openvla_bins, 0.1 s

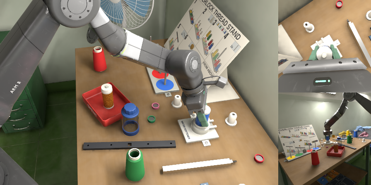R 218 84 851, 40 74 54, -27 66 -70, 39. Base. Camera 703, -1 -73 -68

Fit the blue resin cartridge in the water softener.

128 129 129 128 128 128 65 128 128 128
